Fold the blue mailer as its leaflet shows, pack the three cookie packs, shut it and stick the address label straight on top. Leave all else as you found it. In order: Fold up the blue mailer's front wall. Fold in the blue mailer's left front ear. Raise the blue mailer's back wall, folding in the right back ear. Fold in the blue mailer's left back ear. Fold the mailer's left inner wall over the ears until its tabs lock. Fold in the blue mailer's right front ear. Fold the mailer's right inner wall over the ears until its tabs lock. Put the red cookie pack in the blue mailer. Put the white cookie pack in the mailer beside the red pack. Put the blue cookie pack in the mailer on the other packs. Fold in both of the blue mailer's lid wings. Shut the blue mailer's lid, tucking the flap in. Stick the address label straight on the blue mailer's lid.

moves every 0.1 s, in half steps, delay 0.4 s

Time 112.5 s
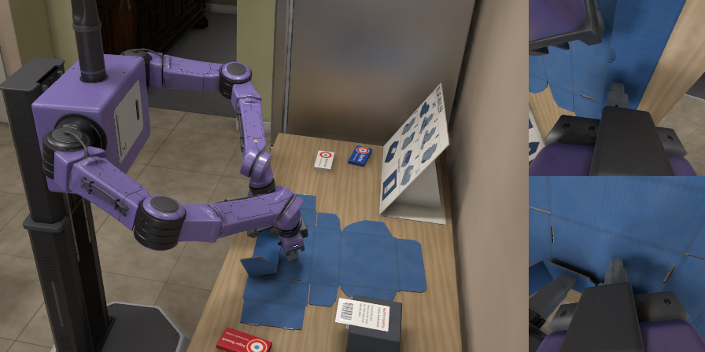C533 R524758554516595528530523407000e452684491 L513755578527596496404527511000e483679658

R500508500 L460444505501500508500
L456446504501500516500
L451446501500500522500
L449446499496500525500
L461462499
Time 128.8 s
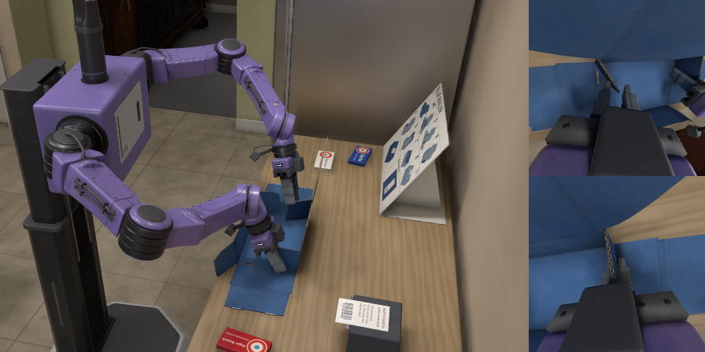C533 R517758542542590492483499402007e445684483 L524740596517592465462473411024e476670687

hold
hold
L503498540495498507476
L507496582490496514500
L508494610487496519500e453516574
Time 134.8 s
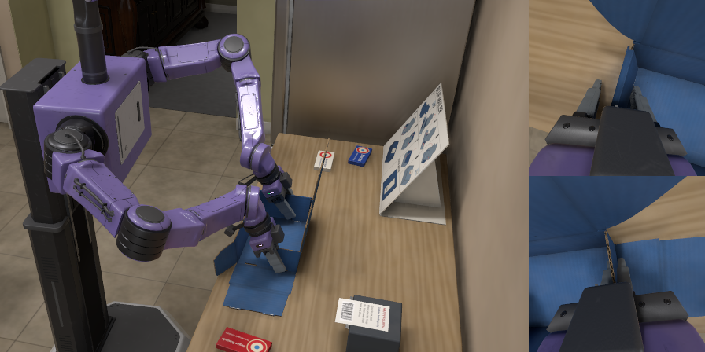C533 R517758542543590492482500402006e444684483 L526754603550586508489516402054e481660666

L502504502e502508498
L502504502504496499492
hold
hold
L502502502504496499504
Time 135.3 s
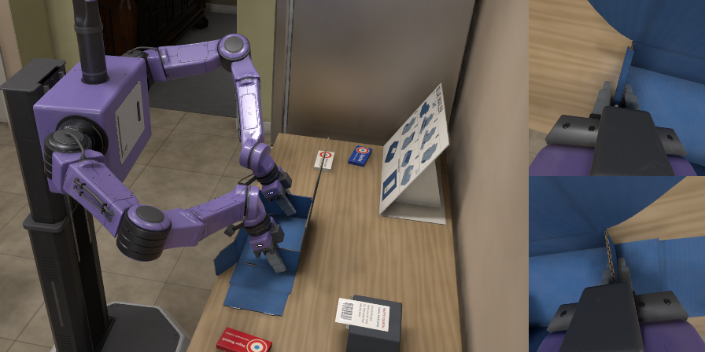C533 R517758542543590492483500402007e444684483 L526754603551586507488515402024e481661667

hold
hold
L502512502
L503522504
L503530504
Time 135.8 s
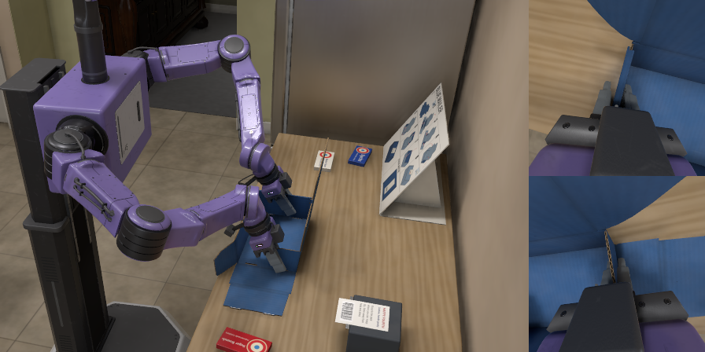C533 R517758542543590492483500402007e444684483 L526754603551586507488515402023e481662667

L503538504
L503538504
L503534506
L503532506
hold
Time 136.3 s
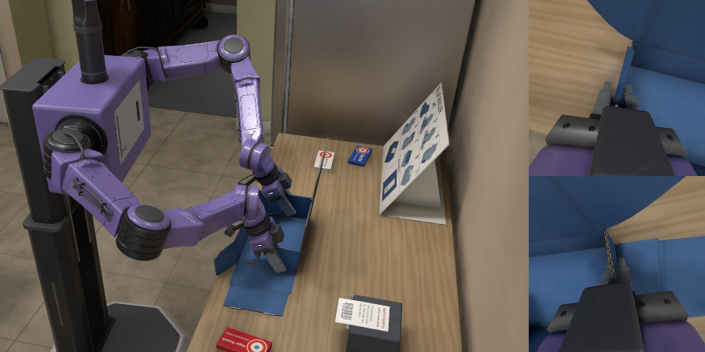C533 R517758542543590492483500402007e445684483 L526755603551585507488515402024e482662667

hold
hold
hold
hold
R492490524502502510529
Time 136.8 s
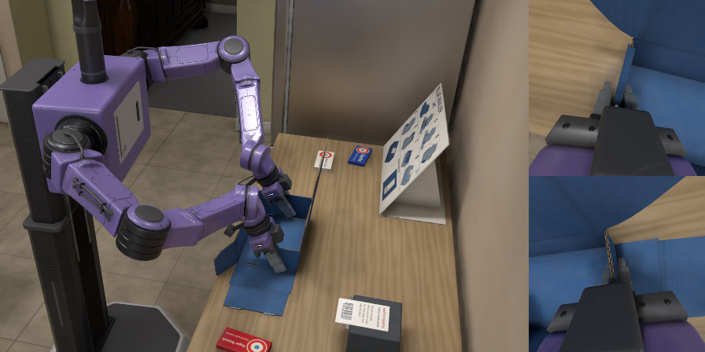C533 R517758542544590492483500402007e445684483 L526756603550586506488514402023e482662667

R486472545505502515500
R487470549505500515500
hold
hold
hold
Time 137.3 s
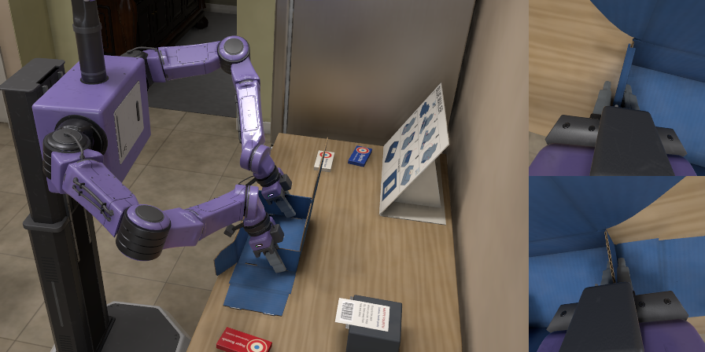C533 R516758542543590492482500402008e445684483 L526756603550586506487514402023e482662667

hold
hold
hold
hold
R508506501e498508498
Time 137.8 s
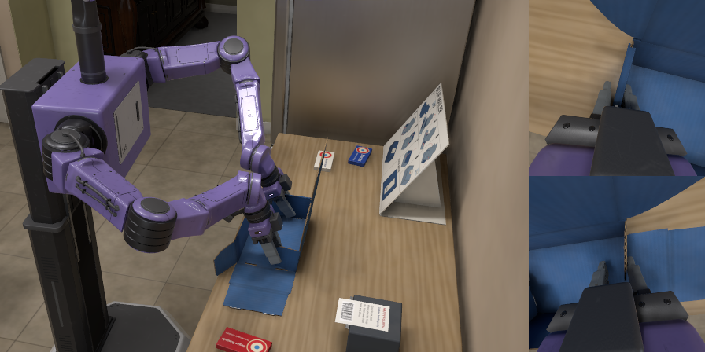C533 R514753548537593494482500402036e448681486 L526756603550586506488514402023e482663667

R510508500
hold
hold
hold
R506504499 L507522503503498495510
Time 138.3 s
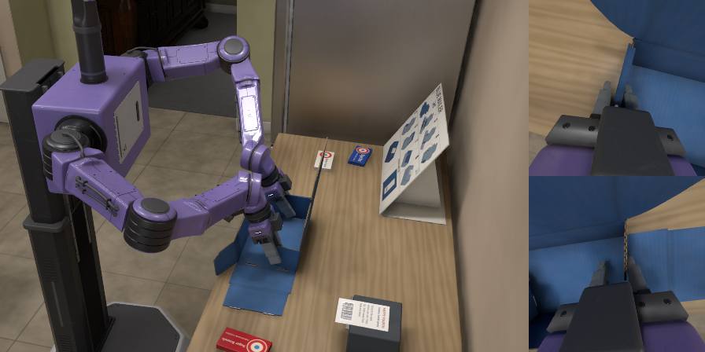C533 R514754548537593494482500402036e448682486 L526756603550586506488514402023e482663667

L508516501501500496500
L508510497497502496500
L509502494491504498500
R504502501 L507502495487506498500
L505502495488508500491
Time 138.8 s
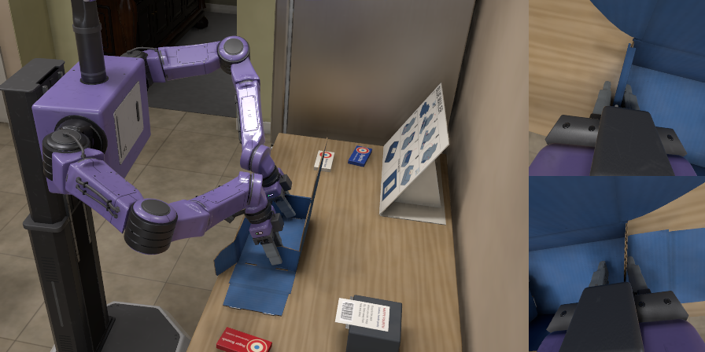C533 R515754548537593494482500402036e448682486 L526756603550586506488514402027e482663667

L501502496492506499500
hold
hold
hold
hold
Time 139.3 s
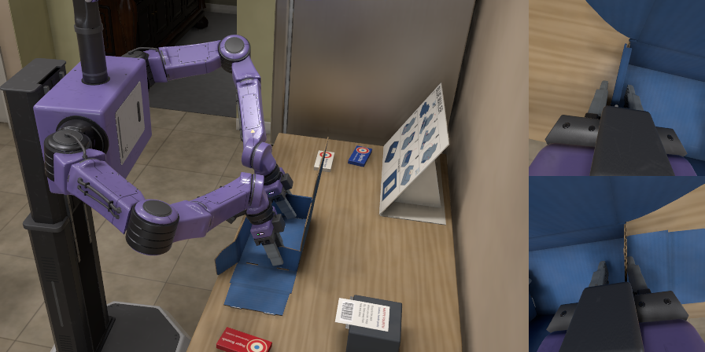C533 R515754548537593494482500402036e448682486 L526756602549587499484508402025e481662670

L505512503504498497500
L507520507508496497500
L507526505e505520485
L507532503504498499500
L506534501
hold
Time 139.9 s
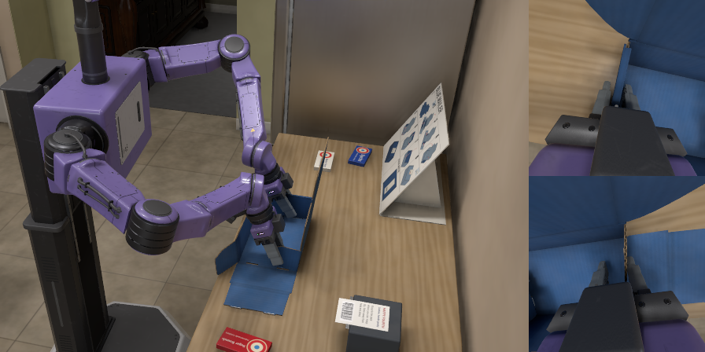C533 R515754548537593494482500402036e448682486 L526756602550587498483507402025e481663671

hold
hold
hold
hold
hold
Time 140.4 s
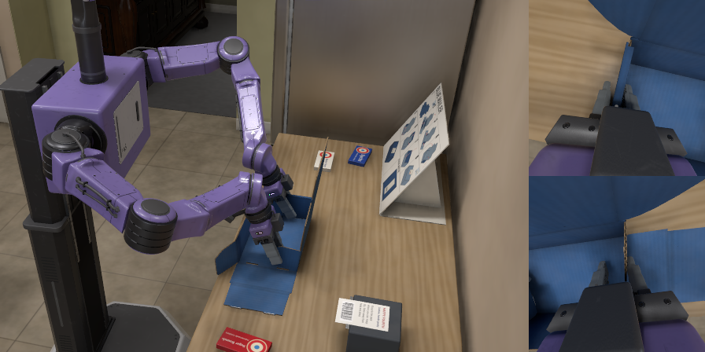C533 R515754548537593494482500402036e448682486 L526757602549587501484510402024e481664669

R508504501500502500500 L509518494489506496476
R511504506 L508510490479512498500
R515502524504492499500 L508508490481510497500
R518502541506480499500
R527502550508474499500
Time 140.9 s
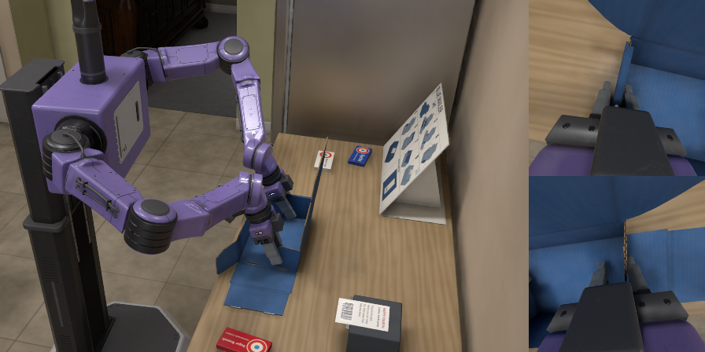C533 R515754548537593494482500402036e448682486 L526757602548588501484510402024e481664669

R539502546508474497500
R545504534506482497500e514512522
R544504520504490497500e512514520
R532506510
R517496503
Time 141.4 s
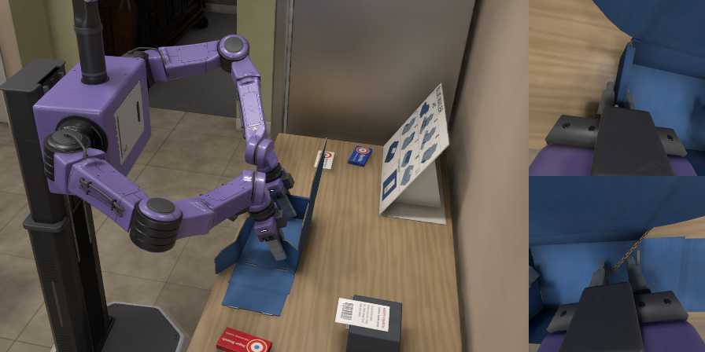C533 R518754554538592500491503400036e450683489 L526757601546588490479500402014e480664674

R489462494499498504500 L504510497
R463424488498496509500
R439404491498496513500e479450463 L504510497499502494500
R424408496498496513500e478456467
R405440501496494513500e476466470
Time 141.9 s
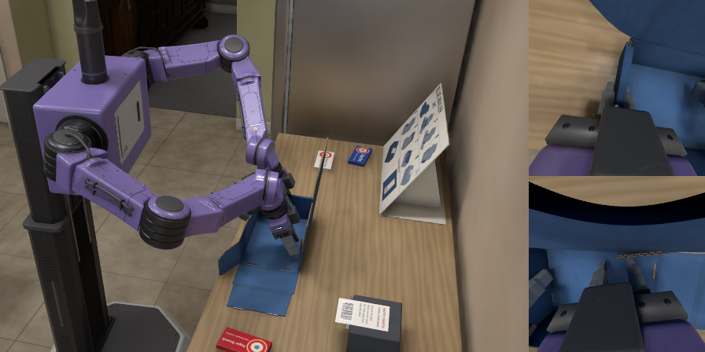C533 R526754560539592505500506400035e453685493 L527757601546588491480500402013e480664674

R387472507497494515500e477470472
R376494509497494515500e475482472
R374500509497496515500e477488476
R376506509497496515500e480492479
R385522505497496515500e483500483
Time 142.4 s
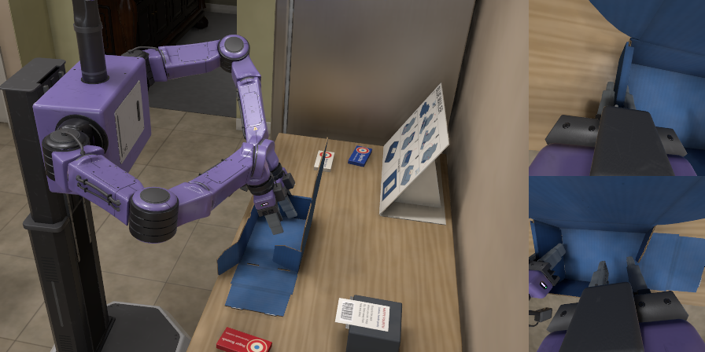C533 R511736559532595505503505400036e449675486 L527757601546588490479500402013e480664674

R410556498497494515500e488520492
R441590489497494515500e491540496
R475612474497496515500e489550494
R500610457498496513500e480548489
R511572427501496508500e449528465
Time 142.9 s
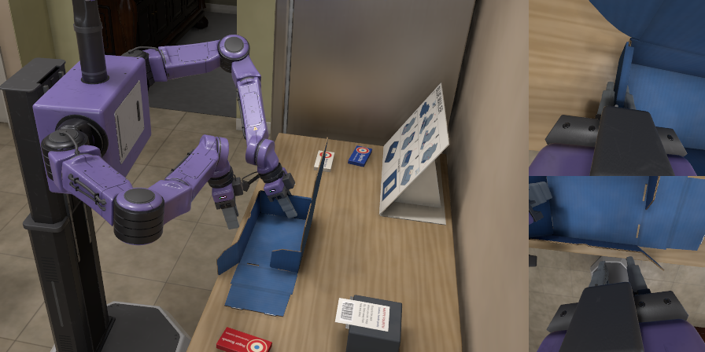C533 R483736561522597505506503400036e443672480 L527757601546588490479500402013e480664674

R519528403507498503500e418506444
R545500402512500498500
R577492423514500497500
R591490455513500504500
R587490484510500512500
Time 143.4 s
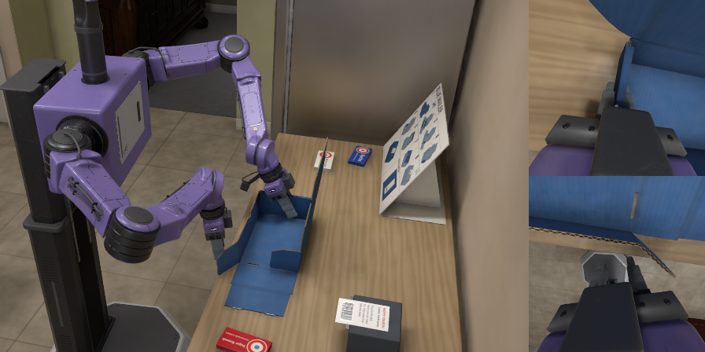C533 R476758553512599503510502401036e438682477 L527757601546588490478500402013e480664674

R579492522503500518500e569502544 L502510500
R573492552497500519500e592502567
R550496574496500521500e594504578
R523498581496500525500e577504573
R499502571498500523500
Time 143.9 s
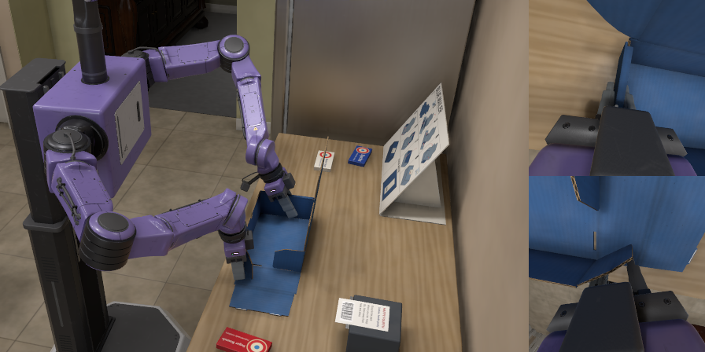C533 R491757537509599513511512401036e431680472 L527757601547588491481500402013e480664674

R485502554499500516500
R485502531
R490494514500502502500
R495460505509510494500
R500422498518518489500e463474454
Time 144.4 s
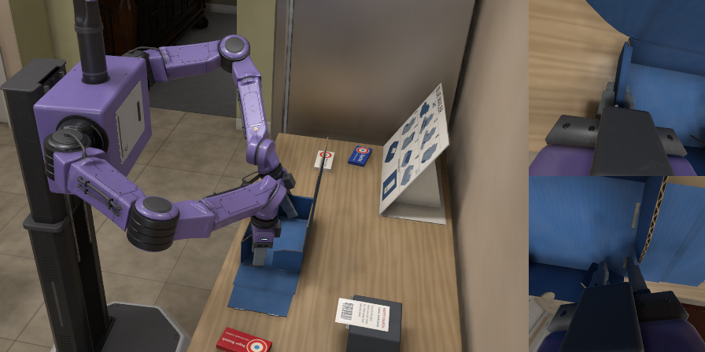C533 R501756552490599512509513401035e449681487 L527757601546588490478500402013e480664674

R509402474523522483500e441474436
R518410452522522486500
R517442458515516491500
R511476480
R504496497502502500500
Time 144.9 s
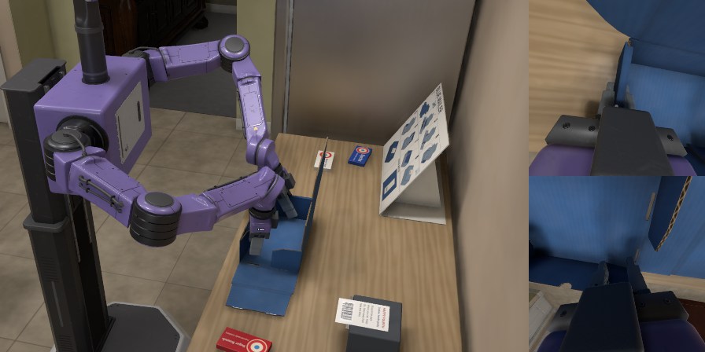C533 R499749556491598517503518402035e448678486 L527757600546588489478500402013e480664674

hold
hold
hold
hold
hold
